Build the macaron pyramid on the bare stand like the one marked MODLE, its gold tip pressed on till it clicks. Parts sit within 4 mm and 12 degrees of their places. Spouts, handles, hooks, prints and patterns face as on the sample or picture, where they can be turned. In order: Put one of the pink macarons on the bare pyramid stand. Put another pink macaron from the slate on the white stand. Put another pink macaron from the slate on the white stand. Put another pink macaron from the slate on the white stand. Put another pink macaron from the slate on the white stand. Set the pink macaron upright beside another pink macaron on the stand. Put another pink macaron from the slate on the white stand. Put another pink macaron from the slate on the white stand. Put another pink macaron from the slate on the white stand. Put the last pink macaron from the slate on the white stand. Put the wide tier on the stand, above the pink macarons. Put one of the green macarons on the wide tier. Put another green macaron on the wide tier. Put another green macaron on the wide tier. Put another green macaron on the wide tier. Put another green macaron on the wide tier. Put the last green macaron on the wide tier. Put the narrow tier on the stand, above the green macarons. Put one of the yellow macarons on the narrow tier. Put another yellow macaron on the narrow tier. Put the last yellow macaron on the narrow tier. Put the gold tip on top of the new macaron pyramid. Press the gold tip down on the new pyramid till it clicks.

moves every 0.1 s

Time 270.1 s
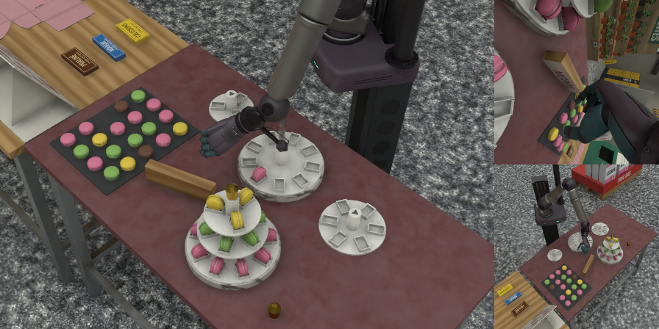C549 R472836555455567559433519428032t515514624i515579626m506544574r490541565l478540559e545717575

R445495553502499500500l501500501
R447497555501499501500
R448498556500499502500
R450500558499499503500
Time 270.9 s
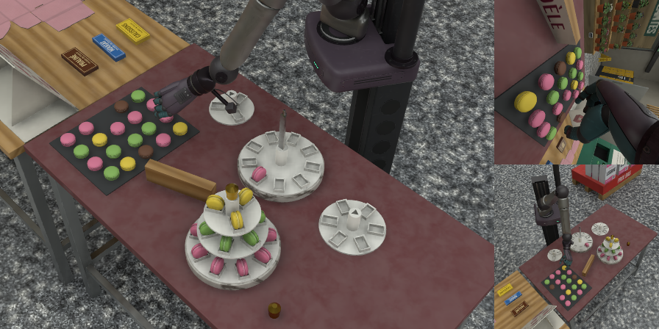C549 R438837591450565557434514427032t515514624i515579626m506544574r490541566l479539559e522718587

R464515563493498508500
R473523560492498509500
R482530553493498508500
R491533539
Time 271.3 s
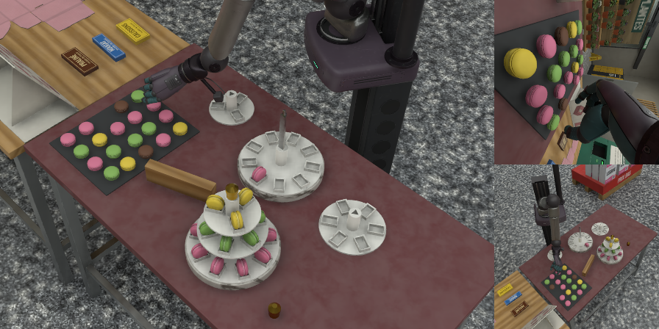C549 R428844609444564552434502425032t515514624i515579626m506544574r490541566l479539559e504723601

R498531524497499503500
R501522512
hold
hold
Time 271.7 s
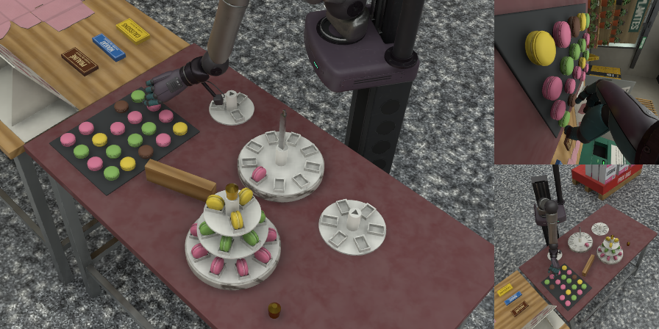C549 R428851613442564550434500425032t515514624i515579626m506544574r490541566l479539559e496730605

hold
hold
hold
R500508501e494508501
R500516501e490515499
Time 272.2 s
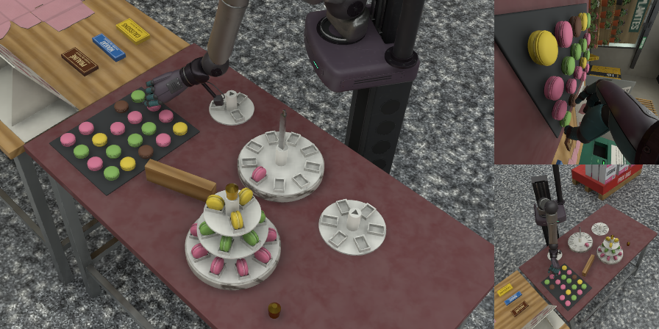C549 R428853613442564550434500425032t515514624i515579626m506544574r490541566l479539559e496731605

R501522501e487521499
R501521500
R501515500
hold
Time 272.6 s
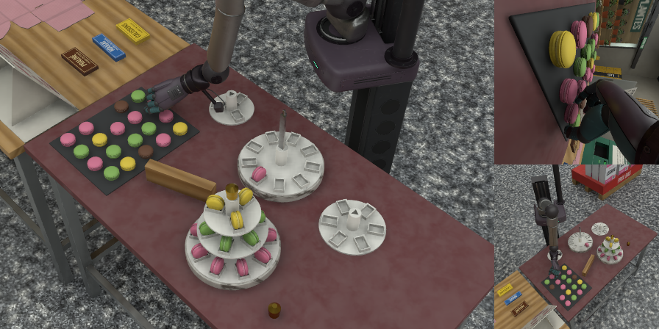C549 R428859613442564550434500425032t515514624i515579626m506544574r490541566l479539559e492737604

hold
hold
R501500501
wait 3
Rt500505500i500495500
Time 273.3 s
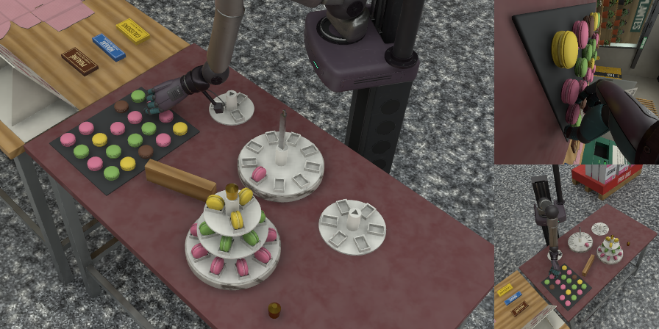C549 R428859613442564550434500425032t515515624i515579626m506544574r490541566l479539559e492737604

R500499500
Rt500505500i500495500
Rt500504500i500494500
R500498500t500504500i500494500
R501496501t500503499i500496499
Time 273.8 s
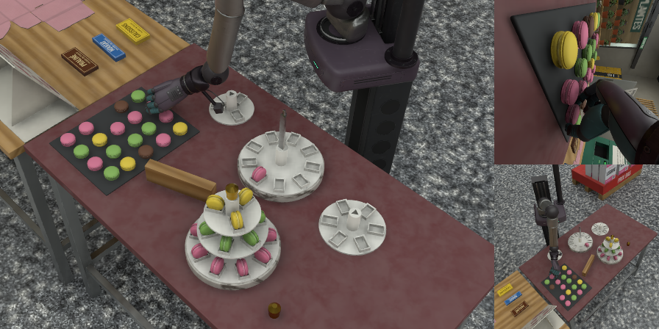C549 R428859612442564550434500425024t515519625i515573626m506544574r490541566l479539559e492737604

R502488501t501508498i501493498m500500498r500500498l500500498
R504479501498500500500t501513497i501488497m500500497r500500497
R508469500493497499500m500500497l501500497
R513464499487494497500i501488498m500500497r500500497
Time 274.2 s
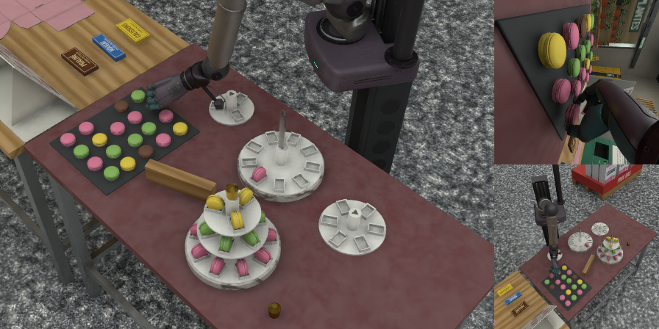C549 R429854612442566548435498424023t515520624i515572625m506544571r490541563l479540557e494732606

R518466498482491495500m500500497r500500497l501501498
R523471497480490493500m500500497l500500498
R526476495479489490500m500500497r500500497l500500498
R527480494478489489500
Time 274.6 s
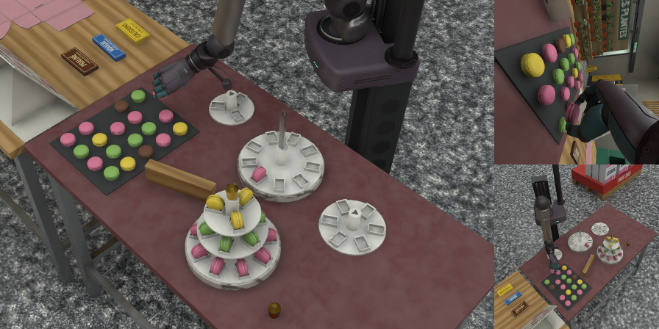C549 R435845610443577528442487419023t515520624i515572625m506544567r490541560l479540555e498721622

R529484493479489487500m500500497r500501497l500501498
R530486493480490485500
R531488492481490483500
R532490491482491482500t500512498m500501498r500501498l500501498
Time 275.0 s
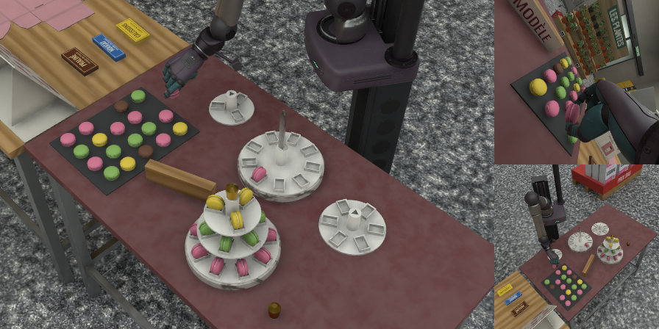C549 R444841607455589504449478417023t515520624i515572625m506544564r490541558l478541553e502715639

R533491490483491481500
R534492490484491480500
R535493489485492479500
R535494489487492478500
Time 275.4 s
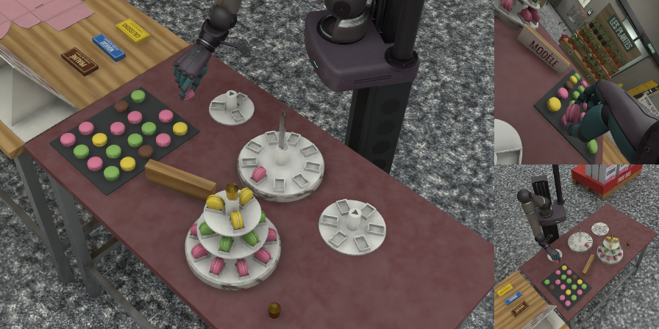C549 R456838603476596485452474416023t514520624i515572625m506545563r490542556l478542551e506714652

R537495487488492477500
R538496486490492476500
R540497485491492475500
R541498485493493474500
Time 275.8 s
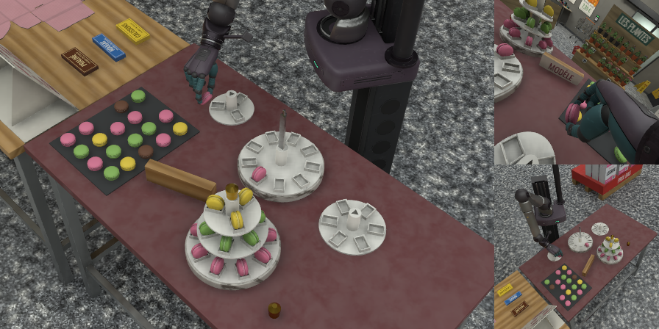C549 R469837598502596473453477415023t514520624i515572625m506545563r490542556l478542551e507713655

R544499483494493474500
R546499482495493474500
R550500480497493474500
R553501478498493474500
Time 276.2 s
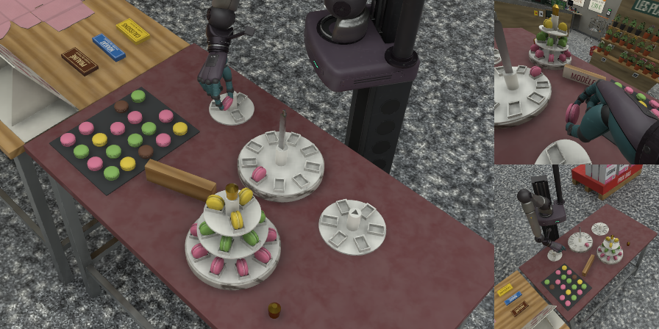C549 R484837593531590469454486412023t514520624i515572625m506545563r490542556l478542551e505714650

R559502476500493475500
R563503474501494478500e491505483
R567505473501495483500
R569507473501497489500
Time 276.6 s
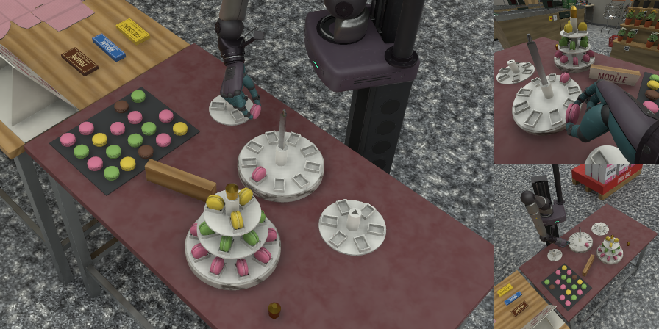C549 R504837585554580473458498409023t514520624i515572625m506545563r490542556l478542551e502715644

R568510475
R563514478
R548519484
R532522490
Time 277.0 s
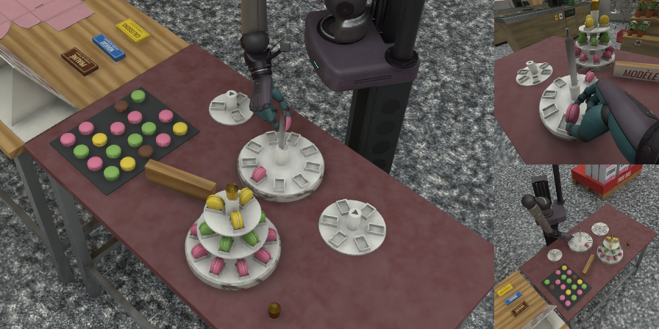C549 R524842578559577474459500409023t514520624i515572625m506545563r490542556l478542551e497720643

R517517495
hold
hold
hold
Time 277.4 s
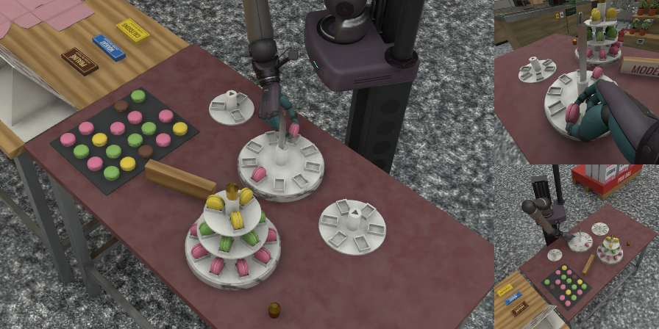C549 R529846577559577474459501409023t514520624i515572625m506545563r490542556l478542551e492726644

hold
hold
R501505501499500499500
R501510501e490516505
R501514501499500499500
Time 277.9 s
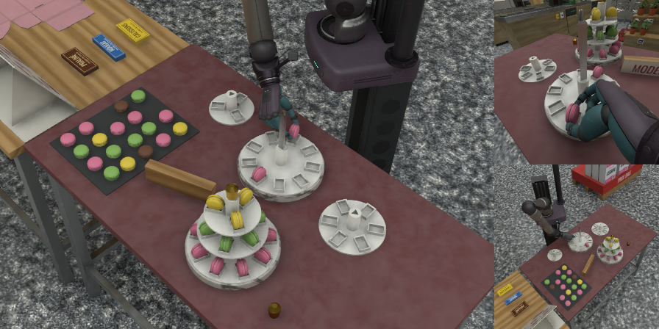C549 R529847577559576474459500409023t514520624i515572625m506545563r490542556l478542551e491728644

R501514501
R501510501
R501505501
hold
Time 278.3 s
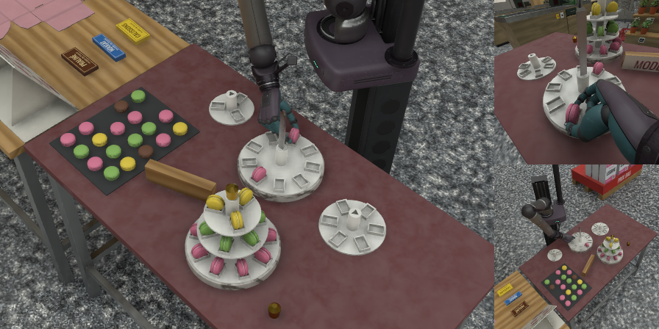C549 R529851577560576474459500409023t514520624i515572625m506545563r490542556l478542551e488733645

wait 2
Rt501506499i501494499
R501498500t500501500i500499500
Rt500498500i500502500
R499496501t500496500i500504500
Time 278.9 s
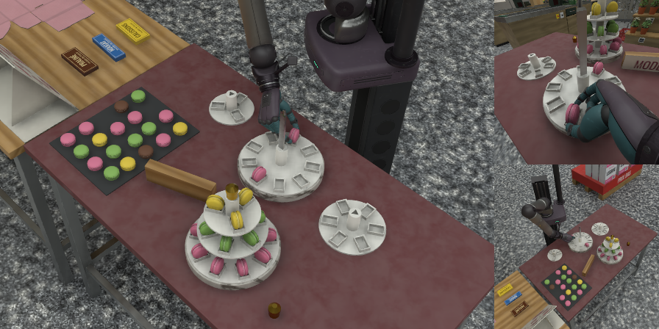C549 R529851577560576474459500409025t514519624i515573626m506545563r490542556l478542551e488733645

R494492504t500495500i500506500m500499503r500499502l500499501
R485487508m500500506r500498506l501497503
R470482512t501499500m500500506r500500505l501498505
R456480516t501500500m500500506r500500503
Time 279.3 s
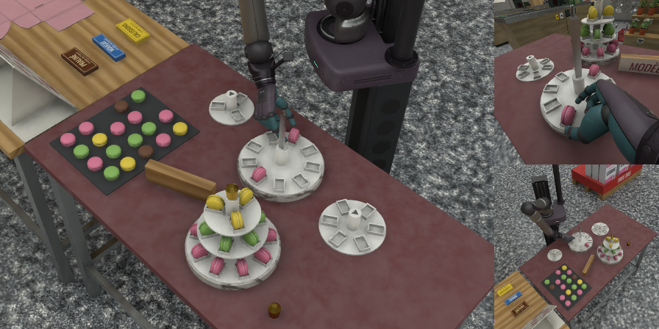C549 R525848579559576473459500409032t514515624i515579626m506544568r490541561l479539554e492728645

R443482520m500499505r500500502l500500502
R436486522500501499500m500499504r500500502l500500502
R432490523500502499500
R430493524500504499500r500500502l500500502
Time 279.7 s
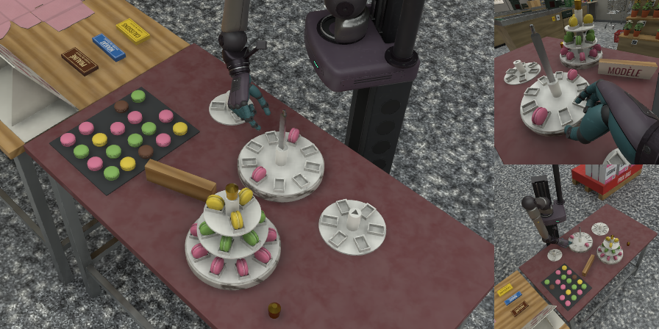C549 R505843584559576473458500409032t515515624i515579626m506543573r490541563l479539557e496721643

R430495524499507499500r500500502e495508505
R430497524499509499500l500500502e491512508
R429498524499510499500r500500502e489516510
R429500524499511499500r500499501e487518509
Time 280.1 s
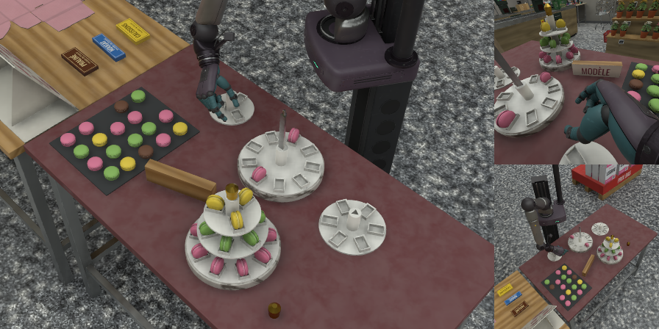C549 R482842591558575467451500413032t515515624i515579626m506543574r490541565l478539559e494724644

R429501524499513498500m500500501e486521510
R430503524498515498500
R430505524498516498500
R432508523498517499500
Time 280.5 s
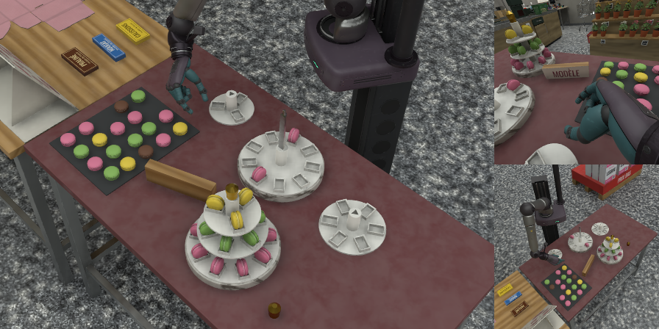C549 R458842597554573458438500421032t515515624i515579626m506543575r490540566l478539559e489731647

R437511521498518499500
R446515519498517499500
R461520514498514499500e488529511
R476522509499510499500e490525509
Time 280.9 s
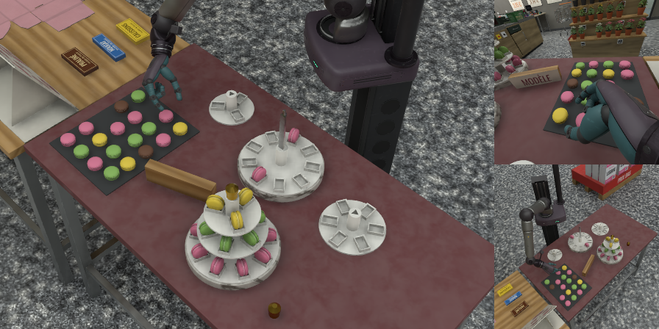C549 R439847602547571447425500434032t515515624i515579626m506543575r490540566l478539559e485741650

R489517504e494517507
hold
hold
hold
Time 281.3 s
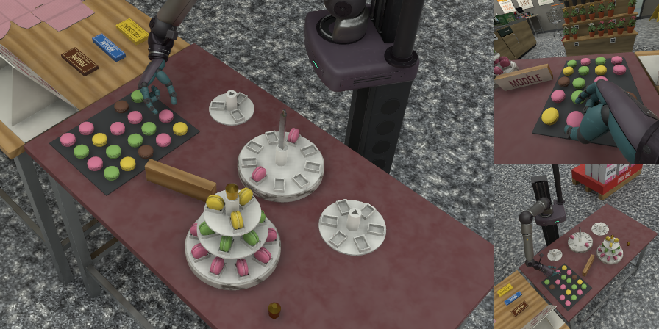C549 R436851603545570445422500437032t515515624i515579626m506543575r490540566l478539559e483745652

hold
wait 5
R501508500500500501500
R501516500
R501522500
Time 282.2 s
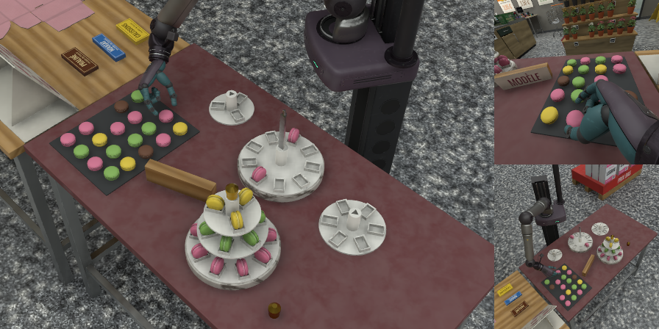C549 R436853603544571445422500437032t515515624i515579626m506543575r490540566l478539559e483746652

R501522500
R502516500
hold
hold
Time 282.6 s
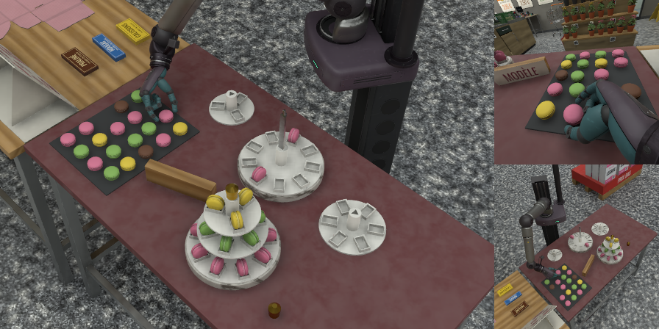C549 R437859603544571445422500437032t515515624i515579626m506543575r490540566l478539559e481751652

hold
hold
R500499499t500505500i500495500
hold
Rt500505500i500494500
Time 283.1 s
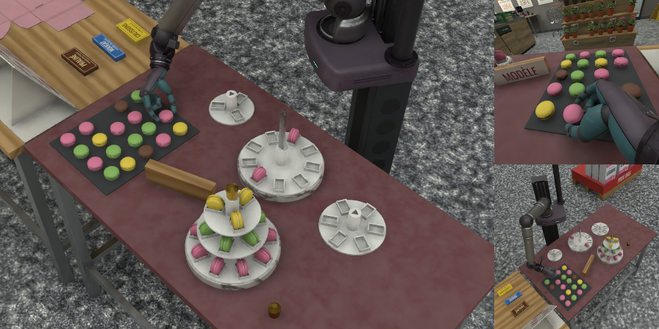C549 R436859603544571445422500437026t515519624i515575626m506543575r490540566l478539559e481751652

R500499500t500504500i500494500
R500498500i500494500
R501496500t500502500i500496499m500500499
R501487500t501507499i501493498m500500498r500500498l501500498
